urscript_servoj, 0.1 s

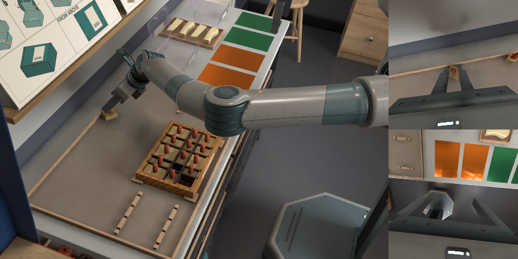R joints 105 45 -84 122 -72 98 -101, 482 -202 261, 0 0 -100, 0 -100 0, 128. L joints 84 33 -96 69 63 -53 47, 885 279 56, 58 0 -82, 0 -100 0, 29. Torso joints 642. Base. Camera 251 1202 953, 25 -70 -66, -91 -40 8
servoj([1.8308, 0.7926, -1.4655, 2.1369, -1.2605, 1.7138, -1.7646]) # right
rq_move(0) # right
servoj([1.4612, 0.5771, -1.6700, 1.1979, 1.0957, -0.9182, 0.8207]) # left
rq_move(197) # left
set_torso([0.642])
set_base([0.000, 0.000, 0.0000])

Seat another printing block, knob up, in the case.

servoj([1.4576, 0.5754, -1.6698, 1.1949, 1.0931, -0.9150, 0.8209]) # left
set_base([0.000, 0.000, -0.0001])
